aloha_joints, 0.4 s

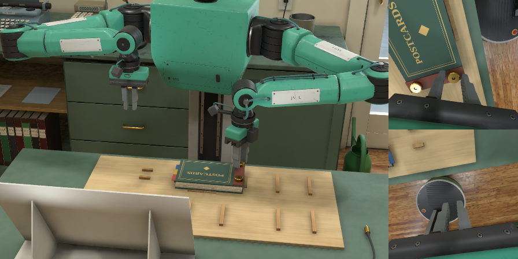R joints 89 43 -79 135 -83 98 82, 382 -141 154, -1 0 -100, 18 -98 0, 15. L joints 87 56 -95 128 84 -85 145, 442 220 57, 0 -1 -100, -95 32 0, 31. Torso joints 592. Base. Camera 1910 500 915, -86 -24 -45, -28 96 2
[1.520, 0.969, -1.653, 2.240, 1.475, -1.484, 2.526, 0.28, 1.559, 0.750, -1.382, 2.361, -1.445, 1.706, 1.439, 0.14, 0.592, 0.000, 0.000, 0.000]

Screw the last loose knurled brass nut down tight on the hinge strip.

[1.502, 0.969, -1.634, 2.241, 1.468, -1.492, 2.823, 0.00, 1.559, 0.750, -1.382, 2.360, -1.445, 1.705, 1.439, 0.14, 0.591, 0.000, 0.000, 0.000]
